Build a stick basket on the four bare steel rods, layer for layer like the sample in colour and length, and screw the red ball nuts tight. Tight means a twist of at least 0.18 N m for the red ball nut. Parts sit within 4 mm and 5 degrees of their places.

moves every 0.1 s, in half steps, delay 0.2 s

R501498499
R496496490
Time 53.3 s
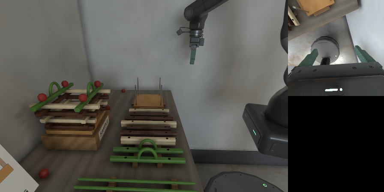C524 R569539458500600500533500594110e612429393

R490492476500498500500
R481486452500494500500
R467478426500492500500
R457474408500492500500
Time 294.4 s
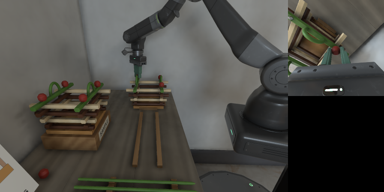C524 R491564472499600499440500580024e549459415

R500502497500612500500
R500502497499616499500
R500502497500616500500
R500502497500614500500
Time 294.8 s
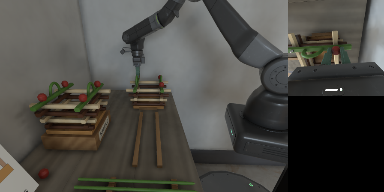C524 R491564472500600500513500599024e548460414

R500502497499614501500
R501502499499616501500
R501502499500616500500
R501502499500616500500
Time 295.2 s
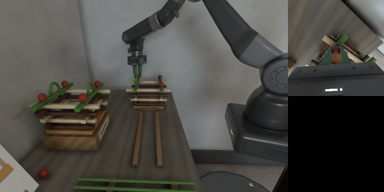C524 R491564471500600500584500554024e548460414

R501502499501616501500
R501502499500616500500
R503502500500616500500
R503502500500616500500
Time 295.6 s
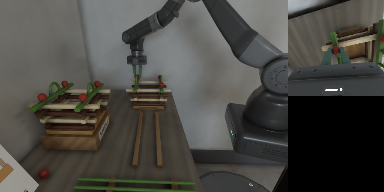C524 R491564471500600500595500469024e548460414

R504502499500616500500
R504502499501616501500
R504504499500614500500
R504502499500602500500
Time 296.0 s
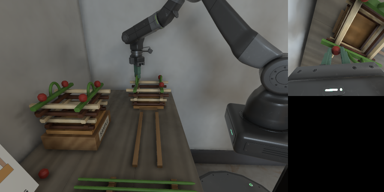C524 R491564471500600500537500407024e548460414

R506502497500582500500
R506502497500548500500
hold
hold
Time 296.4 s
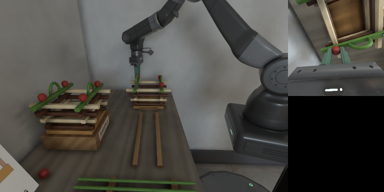C524 R491564472500600500470500405024e548460414

hold
R504502496499502499515
R504502496499502499508
hold
hold
